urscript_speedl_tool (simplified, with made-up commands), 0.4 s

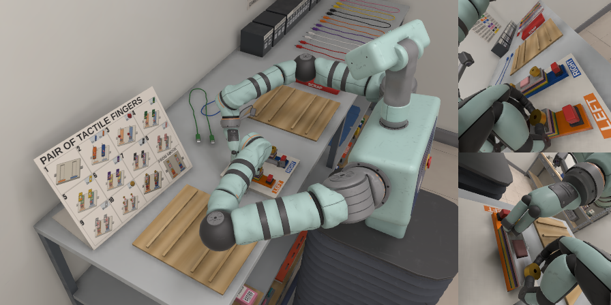R 32 942 983, 0 100 0, 8 0 -100, 9, tips 14 23 90, 15 53 91, 6 37 61. L 102 942 944, 0 100 0, -9 0 -100, 10, tips 14 -23 90, 15 -54 91, 6 -37 61. Base. Camera 1847, 1 68 74, 100 -1 0

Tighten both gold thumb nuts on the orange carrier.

right: speedl(in_tool([-0.001, -0.002, 0.002, 0.00, 0.00, 0.29]), a=5)
right: rq_move(255)
right: set_thumb([0.003, 0.020, -0.011])
right: set_index([0.004, -0.018, -0.009])
right: set_middle([0.000, 0.000, -0.006])
left: speedl(in_tool([-0.001, -0.001, -0.001, 0.00, -0.02, 0.28]), a=5)
left: rq_move(255)
left: set_thumb([0.004, -0.029, -0.014])
left: set_index([0.005, 0.023, -0.014])
left: set_middle([0.000, 0.000, -0.009])
set_base([0.000, 0.000, 0.000])
